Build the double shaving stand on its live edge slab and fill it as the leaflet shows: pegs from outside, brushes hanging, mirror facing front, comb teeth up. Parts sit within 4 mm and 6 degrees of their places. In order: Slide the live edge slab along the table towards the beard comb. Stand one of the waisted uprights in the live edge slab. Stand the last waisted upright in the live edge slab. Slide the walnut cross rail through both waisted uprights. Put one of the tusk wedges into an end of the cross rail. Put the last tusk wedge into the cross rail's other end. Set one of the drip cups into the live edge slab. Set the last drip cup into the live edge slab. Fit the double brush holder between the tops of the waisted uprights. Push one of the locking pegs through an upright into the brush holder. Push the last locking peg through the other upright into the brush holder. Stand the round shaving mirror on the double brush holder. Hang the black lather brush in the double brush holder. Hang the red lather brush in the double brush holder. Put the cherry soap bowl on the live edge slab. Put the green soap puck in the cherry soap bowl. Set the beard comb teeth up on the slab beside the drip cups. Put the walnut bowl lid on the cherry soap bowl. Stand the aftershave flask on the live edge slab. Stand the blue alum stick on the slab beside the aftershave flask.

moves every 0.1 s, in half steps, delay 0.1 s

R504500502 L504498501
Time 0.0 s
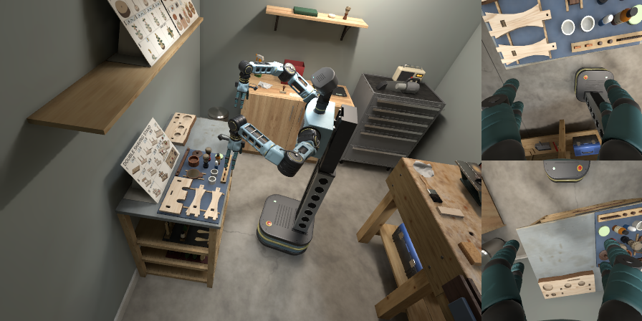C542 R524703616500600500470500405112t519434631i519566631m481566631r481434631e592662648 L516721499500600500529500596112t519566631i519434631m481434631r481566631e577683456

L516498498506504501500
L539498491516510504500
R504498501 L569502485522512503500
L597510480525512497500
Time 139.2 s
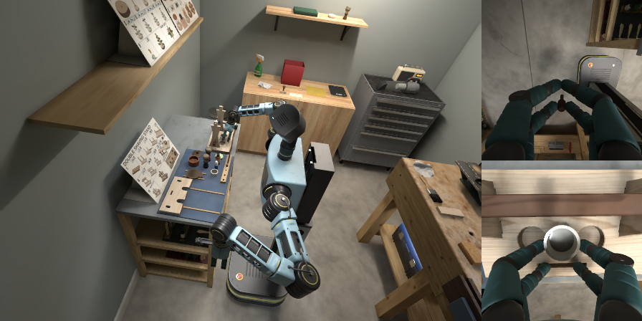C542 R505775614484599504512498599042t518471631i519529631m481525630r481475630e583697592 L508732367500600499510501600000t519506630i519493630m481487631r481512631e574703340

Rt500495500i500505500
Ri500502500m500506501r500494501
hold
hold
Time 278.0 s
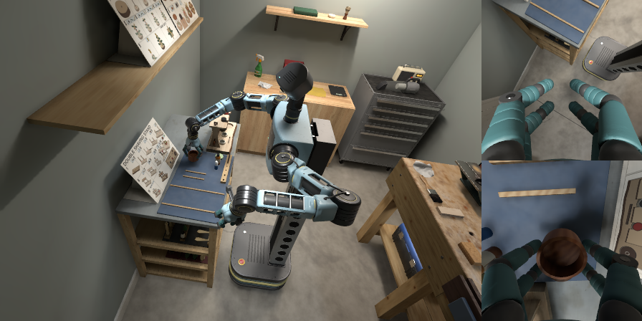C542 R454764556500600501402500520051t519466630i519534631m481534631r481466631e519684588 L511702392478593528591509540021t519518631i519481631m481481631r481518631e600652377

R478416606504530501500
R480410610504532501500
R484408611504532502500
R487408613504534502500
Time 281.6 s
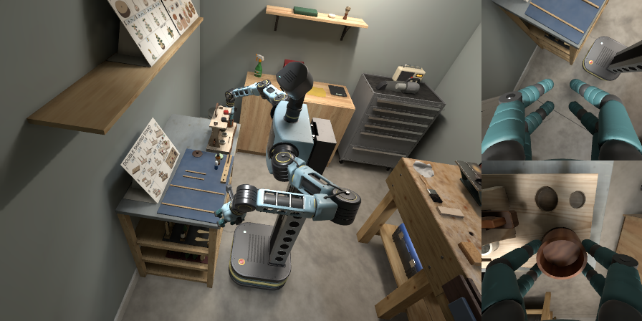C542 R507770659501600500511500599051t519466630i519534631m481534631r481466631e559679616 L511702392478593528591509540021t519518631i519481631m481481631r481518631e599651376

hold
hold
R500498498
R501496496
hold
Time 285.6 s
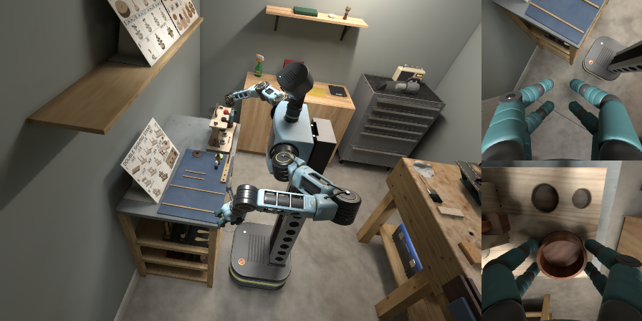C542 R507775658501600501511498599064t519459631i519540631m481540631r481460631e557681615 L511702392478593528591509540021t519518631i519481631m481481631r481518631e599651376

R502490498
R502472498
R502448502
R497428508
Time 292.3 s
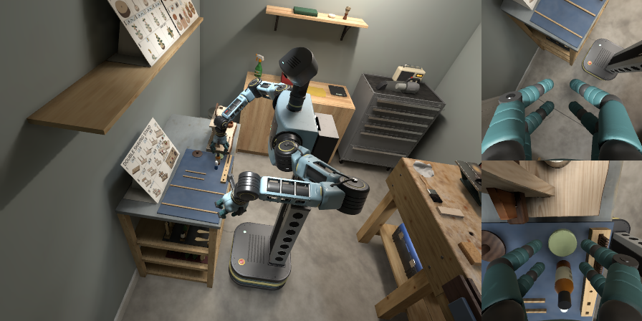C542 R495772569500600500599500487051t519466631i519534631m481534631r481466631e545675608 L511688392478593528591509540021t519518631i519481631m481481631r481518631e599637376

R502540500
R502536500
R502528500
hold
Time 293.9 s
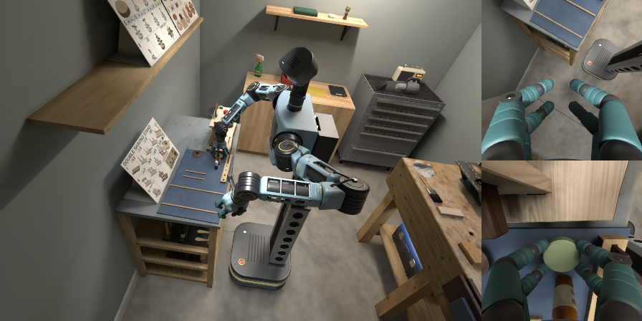C542 R495781569500600500599500487034t520475630i519525631m481526631r481475631e543679606 L511688392478593528591509540021t519518631i519481631m481481631r481518631e599637376

R502468500m500468486r500531486
R502466500t499519494i500469487m500469487r500530487
R502472502i500470488
R502484500r500530488
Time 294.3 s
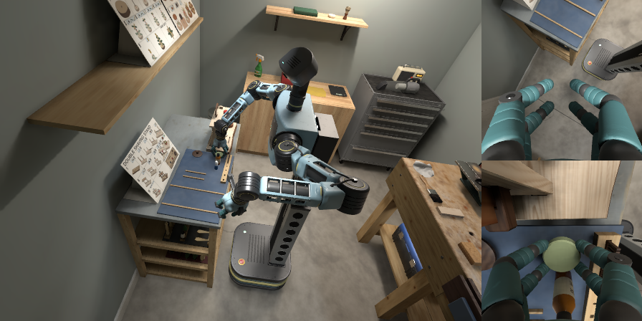C542 R495776569500600500599501487034t520475630i519526631m481526631r481475631e545677607 L511688392478593528591509540021t519518631i519481631m481481631r481518631e600637376

Rm500470487r500529488
hold
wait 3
R504500502t499518494i500471488m500470488
hold
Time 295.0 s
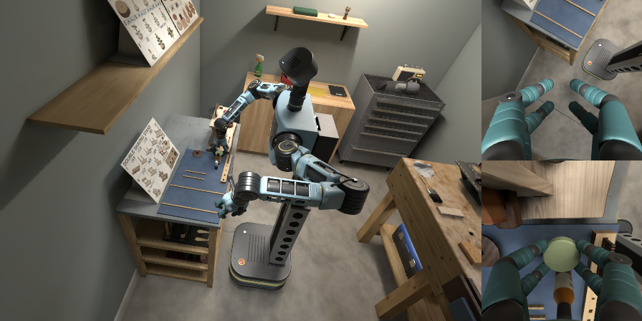C542 R495774569500600500599500487034t520475630i519526631m481526631r481474631e545676608 L511688392478593528591509540021t519518631i519481631m481481631r481518631e599637376

hold
R502500500
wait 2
R523488495
R544474489
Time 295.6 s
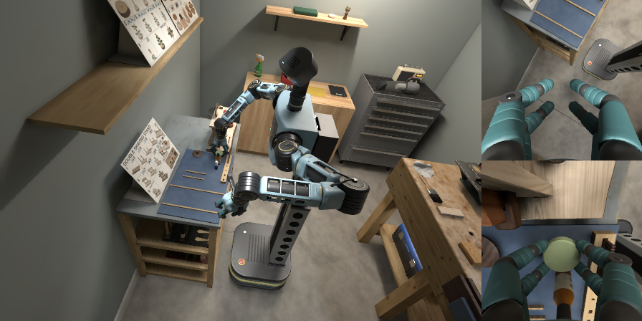C542 R496774569500600500599500487034t520475630i519526631m481526631r481474631e546676608 L511688392478593528591509540021t519518631i519481631m481481631r481518631e599637376

R565462482
R575456479
R583450478
R583446480
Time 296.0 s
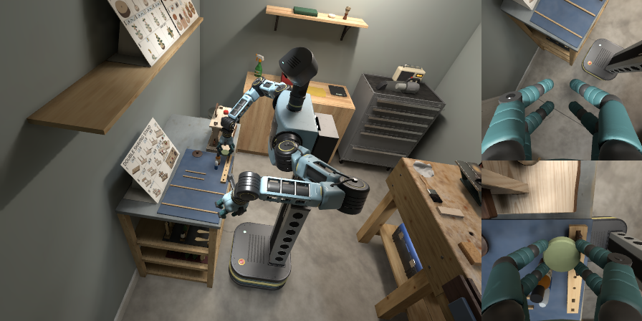C542 R506768566499600500599501487034t520475630i519526631m481526631r481474631e551673612 L511688392478593528591509540021t519518631i519481631m481481631r481518631e600637376

R574434491
R558424505
R538426515
R522440519
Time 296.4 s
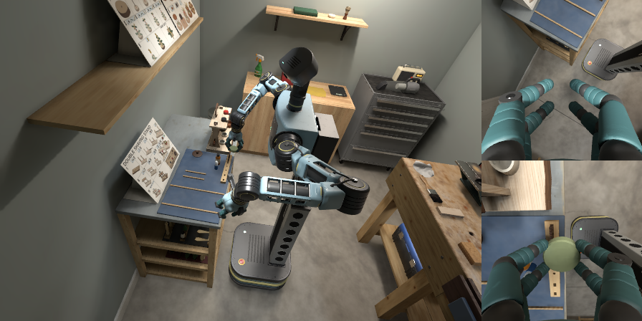C542 R519756565499600500599501487034t520475630i519526631m481526631r481474631e561666616 L511688392478593528591509540021t519518631i519481631m481481631r481518631e599637376

R508464513
hold
hold
hold
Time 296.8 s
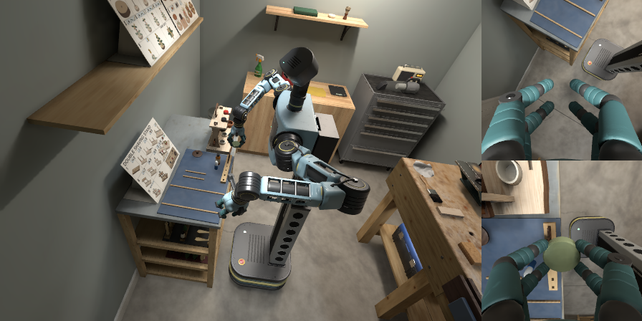C542 R520750567499600500599501488034t520475630i519526631m481526631r481474631e567662618 L511688392478593528591509540021t519518631i519481631m481481631r481518631e599637376

hold
L502500500
R502508500e498504500 L502510500e500510500
R502526500e498522500 L502526500e500526500
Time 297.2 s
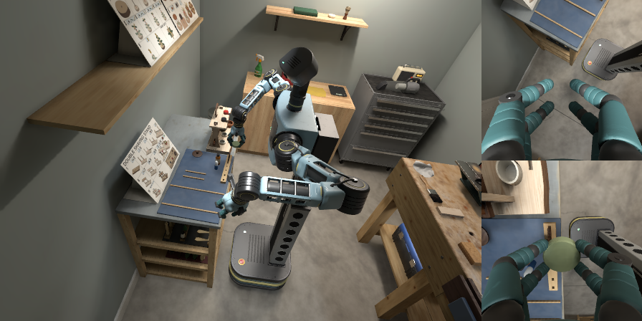C542 R520750567500600500599500487034t520475630i519526631m481526631r481474631e567662618 L511688392478593528591509540021t519518631i519481631m481481631r481518631e599637376

R502544500e498540500 L502544500e500542500
R502556500e498550500 L502554500e500550500
R500556500i501471488m501470487r501529488e498552500 L502556500e500550500
R500552500e498550500 L502552502e500548500
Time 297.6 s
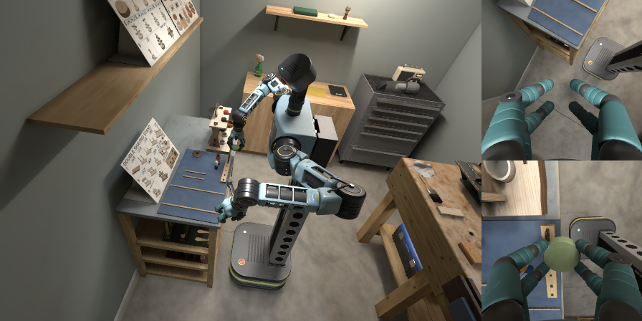C542 R520758567500600500599500487034t520475630i519526631m481526631r481474631e566667618 L511696392478593528591509540021t519518631i519481631m481481631r481518631e600643376

R502540500i501471488m501470488r501529488e504544501 L502540502e500546500
R502522500i501471488m501470488r501529488e506530501 L502522500e500534500
Ri501471488m501470487r501529488
Ri501471488m501470487r501529488
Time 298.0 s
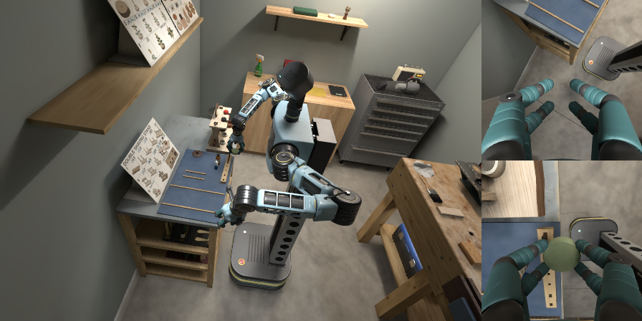C542 R520764567500600500599500487034t520475630i519526631m481526631r481474631e567676618 L511702392478593528591509540021t519518631i519481631m481481631r481518631e600652376

Ri501471488m501470487r501529488
Ri501471488m501470487r501529488
Ri501471488m501470487r501529488
R501498504500502500500i501471488m501470487r501529488
R503488525500508500500i501471488m501470487r501529488
R506478551500516500500t498518495i502471488m502470487r502529488
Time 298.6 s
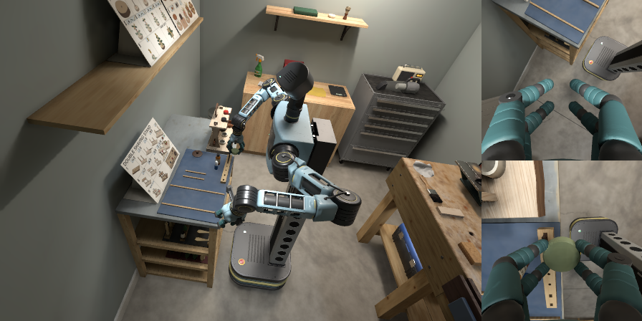C542 R520764568500600500599500486034t520475630i519526631m481526631r481474631e568675618 L511702392478593528591509540021t519518631i519481631m481481631r481518631e600652376

R513470584500526500500i502471488m502470487r502529488
R520468609500532500500i502471488m502470487r502529488
R526472626500536500500i502471488m502470487r502529488e597454496
R529478635500538500500t499518494i502471488m502470487r502529488e592460490
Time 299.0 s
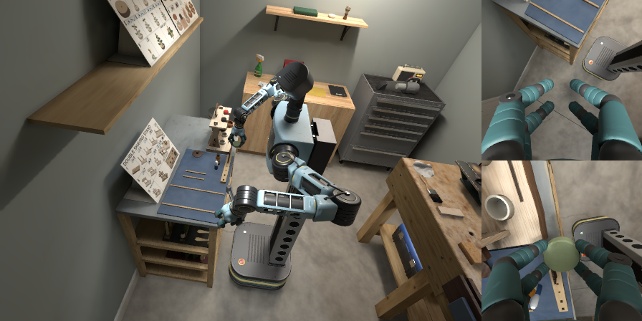C542 R523759583500600500596500471035t519475630i519525631m481526631r481474631e578669619 L511702392478593528591509540021t519518631i519481631m481481631r481518631e600652376

R529484637500540500500i502472488m502470487r502529488e576468486
R527488639500540500500i502472489m502471488r502529489e560474486
R522494640500538500500i502472489m502471488r502529489e540482489
R518498641502538500500i502472488m502470487r502529488e523494493
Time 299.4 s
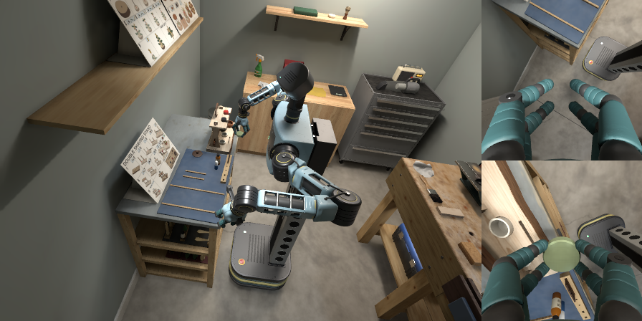C542 R528756607500600499586500449035t519475630i519525631m481526631r481474631e592663617 L511702392478593528591509540021t519518631i519481631m481481631r481518631e600652376

R510502640502538500500i502472489m502470488r502529488e504502499
R500506641502540498500i502472489m502470488r502529488e483514506
R484510639502540498500i502472489m502470488r502529488
R467514633502540500500i502472489m502470488r502529488
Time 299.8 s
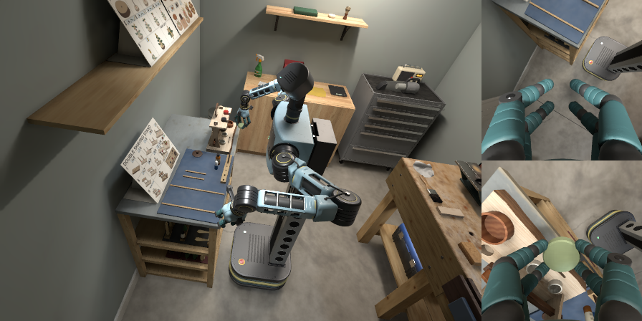C542 R529757636500600499569499427035t519475630i519525631m481526631r481474631e592664617 L511702392478593528591509540021t519518631i519481631m481481631r481518631e600652376

R444518624502538500500i502472489m502470488r502529488
R425522609502538500500i502472489m502470488r502529488
R406526585502538500500t499517495i502472489m502470488r502529488
R402532558504534501500i502472489m502470488r502529488
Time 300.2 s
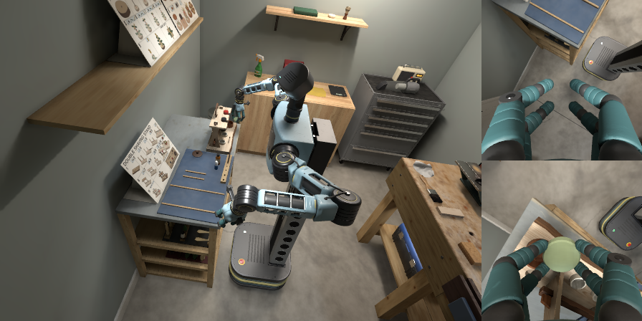C542 R518761657500600498549498413035t519475630i519525631m481526631r481474631e574671619 L511702392478593528591509540021t519518631i519481631m481481631r481518631e600652376

R425538521504524501500i502472489m502471488r502529488
R457542492i502472489m502471488r502529488
R484530482i502472489m502471488r502529488
Ri502472489m502471488r502529488
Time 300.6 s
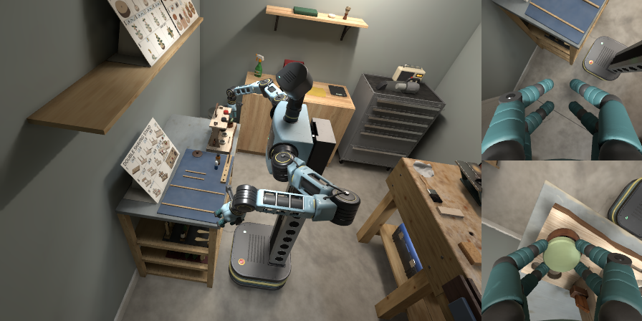C542 R508767659500600498540499408035t519475630i519525631m481526631r481474631e562677617 L511702392478593528591509540021t519518631i519481631m481481631r481518631e600652376

R501504494502500500500i502472489m502471488r502529488
Ri502472489m502471488r502529488
R500500498i502472489m502471488r502529488
Ri502472489m502471488r502529488
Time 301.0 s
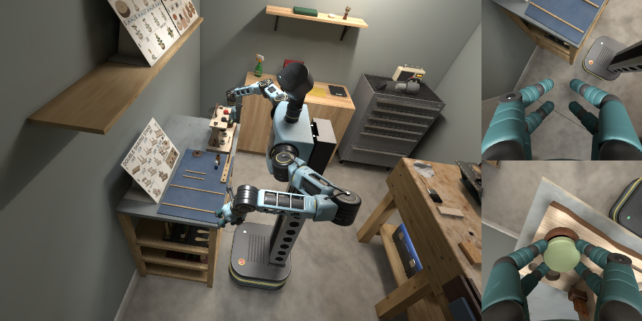C542 R508768658500600499540500408035t519475630i519525631m481526631r481474631e561677617 L511702392478593528591509540021t519518631i519481631m481481631r481518631e600652376

R498502498i502472489m502471488r502529488
R496506498502500500500i502472489m502471488r502529488
R496510498i502472489m502471488r502529488
R498512498i502472489m502471488r502529488
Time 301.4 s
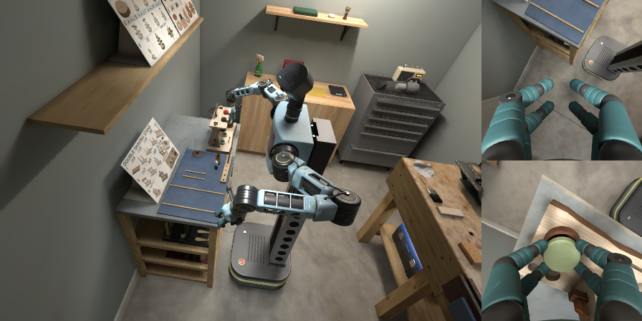C542 R507769658500600500540500408035t519475630i519525631m481526631r481474631e560678617 L511702392478593528591509540021t519518631i519481631m481481631r481518631e600652376

R502512498i502472489m502471488r502529488
R502510498i502472489m502471488r502529488
Ri502472489m502471488r502529488
R502498500i502472489m502471488r502529488
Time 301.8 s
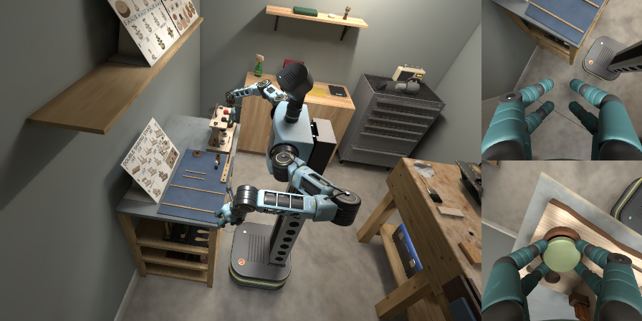C542 R507771658499600500540500408035t519475630i519525631m481526631r481474631e560679617 L511702392478593528591509540021t519518631i519481631m481481631r481518631e600652376

Ri502472489m502471488r502529488
Ri502472489m502471488r502529488
Ri502472489m502471488r502529488
Ri502472489m502471488r502529488
Ri502472489m502471488r502529488
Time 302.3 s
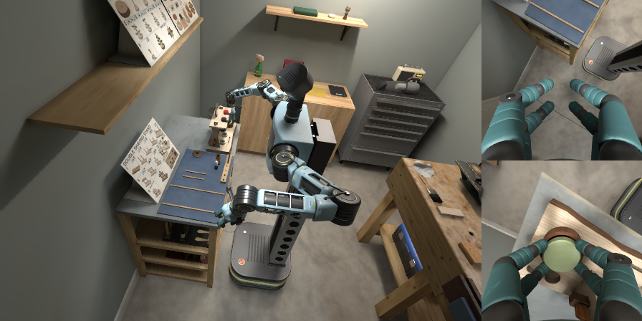C542 R507771658500600500540500408035t519475630i519525631m481526631r481474631e560678617 L511702392478593528591509540021t519518631i519481631m481481631r481518631e600652376

Rt499510498i501484495m501483495r501517495
Rt500501500i500498500m500498500r500502500
Rt500498500i500502500m500502500r500498500
Rt500496500i500504500m500504500r500497500
Rt500494500i500506500m500506500r500495500
Rt499494500i500506500m500506500r500495500
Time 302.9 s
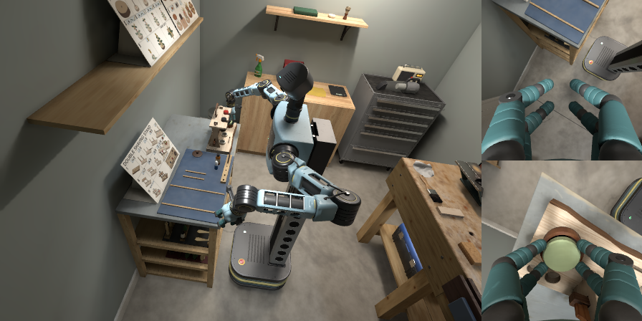C542 R507771658500600500540500408041t519472631i519528631m481528631r481471631e560678617 L511702392478593528591509540021t519518631i519481631m481481631r481518631e600652376

Rt499497500i500504500m500504500
Rm500501500r500498500
R502488498
R502466498
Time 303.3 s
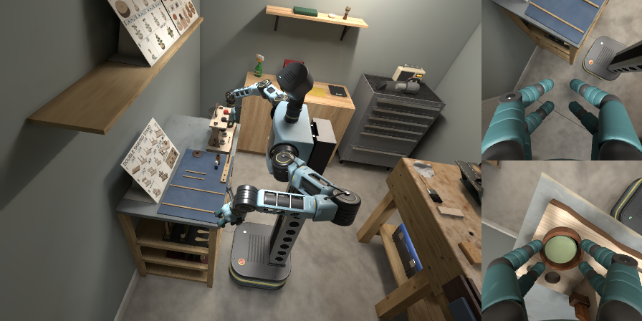C542 R507771658500600500540500408050t518467631i519533631m481533631r481467631e560678617 L511702392478593528591509540021t519518631i519481631m481481631r481518631e600652376

R504440502
R510422513
R524412531
R543408556
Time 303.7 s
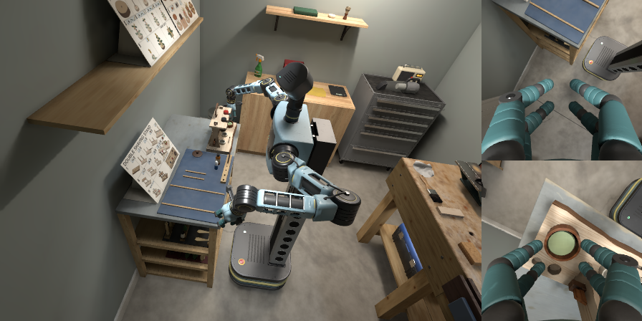C542 R508762659499600501540501408051t518467631i519534631m481533631r481467631e564675618 L511702392478593528591509540021t519518631i519481631m481481631r481518631e600652376

R562408570
R577410576
R590416570
R603422562
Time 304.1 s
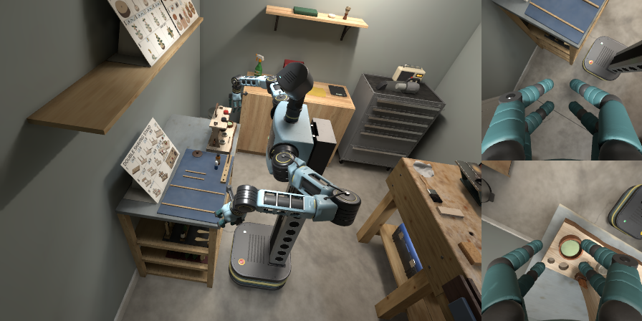C542 R517746670499600500540501408051t518467631i519534631m481533631r481467631e571670619 L511702392478593528591509540021t519518631i519481631m481481631r481518631e600652376

R615434547
R627448530
R630472509e596480488
R628500480e608480478
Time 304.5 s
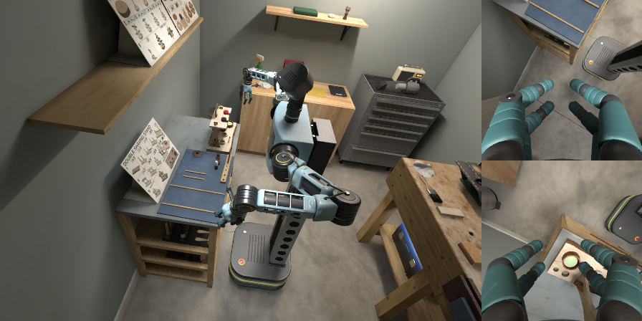C542 R536734679499600500540501408051t518467631i519534631m481533631r481467631e583666619 L511702392478593528591509540021t519518631i519481631m481481631r481518631e600652376

R601534450e603484471
R556564425e578490474
R503582416
R454588419
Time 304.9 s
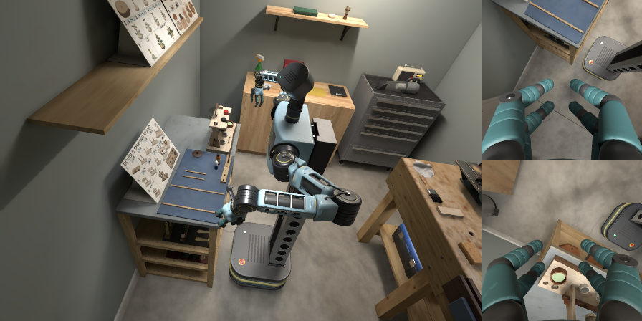C542 R555738672499600501540501408051t518467631i519534631m481533631r481467631e601663614 L512702392478593528591509540021t519518631i519481631m481481631r481518631e600652376

R420584431
R402574443
R405560456
R421544468
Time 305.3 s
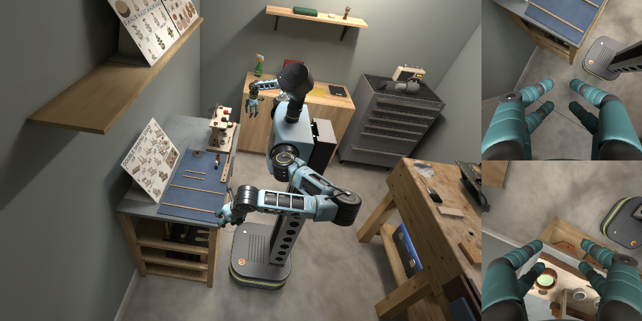C542 R544753660500600501540501408051t518467631i519534631m481533631r481467631e596665616 L511702392478593528591509540021t519518631i519481631m481481631r481518631e600652376

R446528479
R473512488
hold
hold
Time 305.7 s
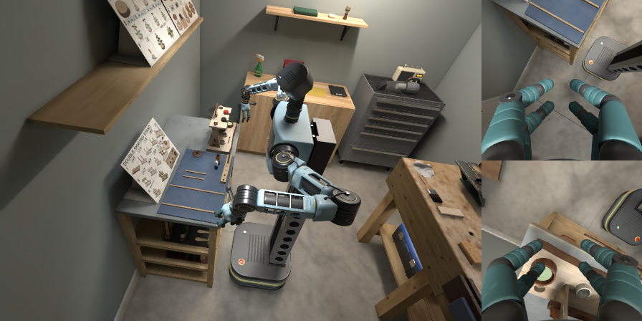C542 R532759656500600500540500408051t518467631i519534631m481533631r481467631e587667618 L511702392478593528591509540021t519518631i519481631m481481631r481518631e600652376

hold
hold
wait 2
R498498498
hold
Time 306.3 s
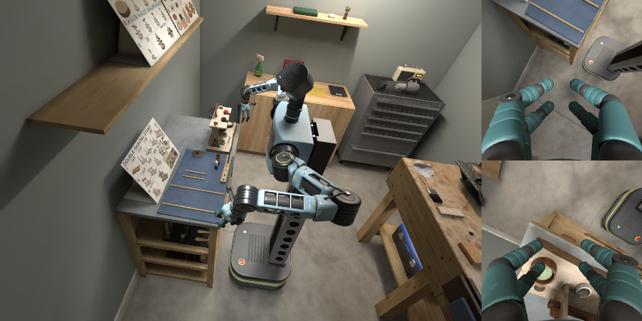C542 R532759656500600500540500408051t518467631i519534631m481533631r481467631e588667618 L511702392478593528591509540021t519518631i519481631m481481631r481518631e600652376

hold
hold
hold
B500507500
B500521500
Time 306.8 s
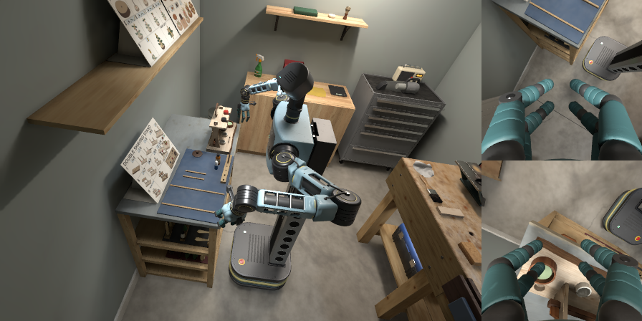C542 R532759655500600500540500408051t518467631i519534631m481533631r481467631e587667618 L511702392478593528591509540021t519518631i519481631m481481631r481518631e600652376

B500535501
B500546501
B500553501
B499553501
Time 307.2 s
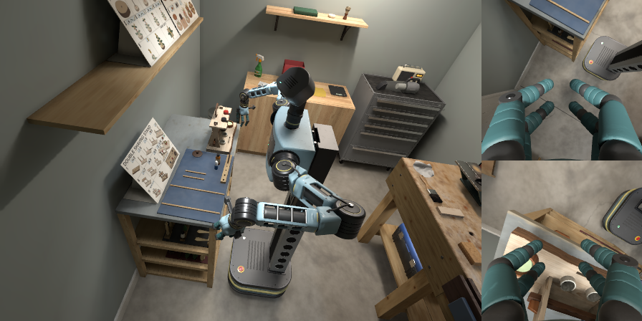C542 R530759639500600500540500408051t518467631i519534631m481533631r481467631e586667604 L510702375478593528591509540021t519518631i519481631m481481631r481518631e598652363

B499547501
B500537500
B500523500
hold
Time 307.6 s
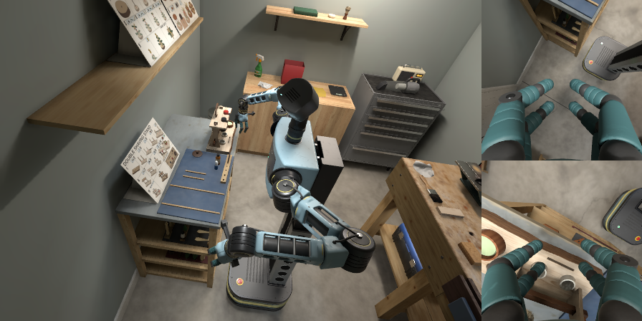C542 R528758619500600501540501408051t518467631i519534631m481533631r481467631e584667584 L509703355478593529591509540021t519518631i519481631m481481631r481518631e597652343

hold
hold
hold
hold
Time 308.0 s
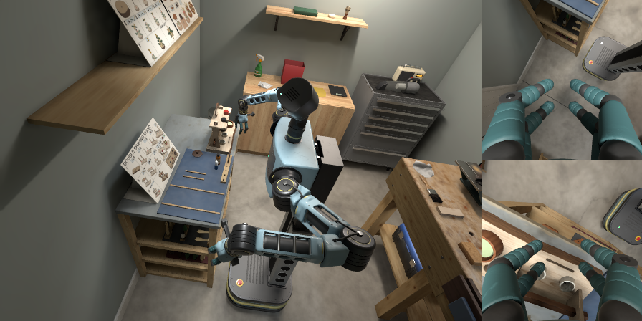C542 R528760620500600500540500408051t518467631i519534631m481533631r481467631e584667582 L509702357478594528591509540021t519518631i519481631m481481631r481518631e597652340

hold
hold
hold
hold
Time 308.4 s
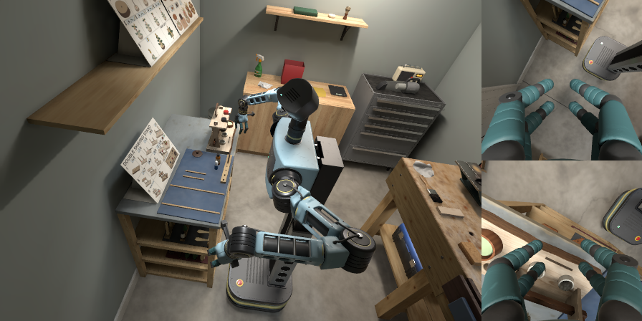C542 R528759619500600500540501408051t518467631i519534631m481533631r481467631e584667582 L509702356478593528591509540021t519518631i519481631m481481631r481518631e597652340

R513492490498508512500t500491500i500508500m500509500r500491500
R523482475497516526500t500482500i500518500m500519500r500482500
R536470452493526541500m500517500r500483500
R539468434491532553500
